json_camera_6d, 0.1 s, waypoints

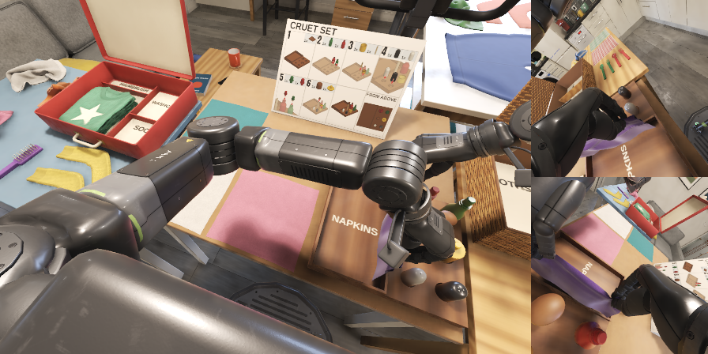R 336 3 536, 2 55 83, -93 -30 22, 0, tips 15 38 125, 22 49 125, 4 48 126, -13 47 122, -27 49 109. L 269 146 444, 2 55 83, -93 -30 22, 0, tips 14 -43 123, 22 -54 126, 4 -54 124, -13 -48 122, -28 -51 109. Base. Head 20 54. Camera 608, -2 -55 -84
{"right": {"position": [0.336, 0.003, 0.536], "rotation": [-0.369, 0.778, -0.508, -0.929, -0.300, 0.216], "gripper": 0.000, "thumb": [0.015, 0.038, 0.125], "index": [0.022, 0.049, 0.125], "middle": [0.004, 0.048, 0.126], "ring": [-0.013, 0.047, 0.122], "little": [-0.027, 0.049, 0.109]}, "left": {"position": [0.269, 0.146, 0.444], "rotation": [-0.367, 0.779, -0.508, -0.930, -0.298, 0.216], "gripper": 0.000, "thumb": [0.014, -0.043, 0.123], "index": [0.022, -0.054, 0.126], "middle": [0.004, -0.054, 0.124], "ring": [-0.013, -0.048, 0.122], "little": [-0.028, -0.051, 0.109]}, "base": [0.000, 0.000, 0.000], "head": [0.351, 0.948]}

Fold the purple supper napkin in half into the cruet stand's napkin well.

{"right": {"position": [0.329, 0.005, 0.543], "rotation": [-0.376, 0.774, -0.509, -0.927, -0.309, 0.215], "gripper": 0.000, "thumb": [0.017, 0.062, 0.116], "index": [0.020, 0.036, 0.120], "middle": [0.005, 0.041, 0.123], "ring": [-0.013, 0.048, 0.122], "little": [-0.027, 0.049, 0.109]}, "left": {"position": [0.264, 0.148, 0.450], "rotation": [-0.367, 0.780, -0.507, -0.930, -0.300, 0.212], "gripper": 0.000, "thumb": [0.017, -0.058, 0.117], "index": [0.020, -0.043, 0.121], "middle": [0.004, -0.049, 0.122], "ring": [-0.013, -0.048, 0.121], "little": [-0.028, -0.051, 0.109]}, "base": [0.000, 0.000, 0.000], "head": [0.348, 0.948]}
